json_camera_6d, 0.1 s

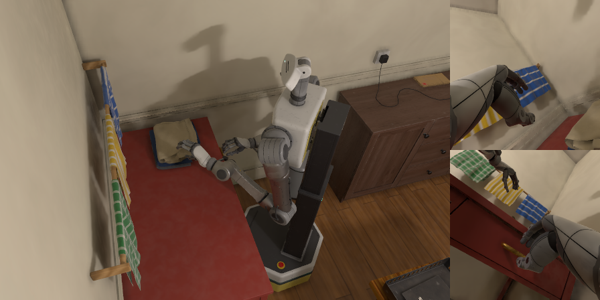R 10 14 2146, -83 52 19, -47 -48 -74, 32, tips 15 27 134, 25 75 135, 6 75 135, -11 76 131. L -197 1 1760, -79 -4 61, 37 76 53, 57, tips 13 -14 134, 25 -88 135, 7 -88 135, -11 -89 131. Base. Camera 2328, 0 -68 -74
{"right": {"position": [0.010, 0.014, 2.146], "rotation": [0.288, 0.706, -0.647, -0.473, -0.483, -0.737], "gripper": 0.032, "thumb": [0.015, 0.027, 0.134], "index": [0.025, 0.075, 0.135], "middle": [0.006, 0.075, 0.135], "ring": [-0.011, 0.076, 0.131]}, "left": {"position": [-0.197, 0.001, 1.760], "rotation": [0.481, -0.646, 0.592, 0.370, 0.762, 0.531], "gripper": 0.057, "thumb": [0.013, -0.014, 0.134], "index": [0.025, -0.088, 0.135], "middle": [0.007, -0.088, 0.135], "ring": [-0.011, -0.089, 0.131]}, "base": [0.000, 0.000, 0.000]}

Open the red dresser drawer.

{"right": {"position": [0.008, 0.016, 2.147], "rotation": [0.287, 0.706, -0.647, -0.473, -0.483, -0.737], "gripper": 0.032, "thumb": [0.014, 0.026, 0.134], "index": [0.025, 0.075, 0.135], "middle": [0.006, 0.076, 0.135], "ring": [-0.011, 0.076, 0.131]}, "left": {"position": [-0.198, 0.000, 1.760], "rotation": [0.478, -0.647, 0.594, 0.370, 0.761, 0.532], "gripper": 0.074, "thumb": [0.011, -0.004, 0.134], "index": [0.025, -0.097, 0.135], "middle": [0.007, -0.098, 0.135], "ring": [-0.011, -0.098, 0.131]}, "base": [0.000, 0.000, 0.000]}
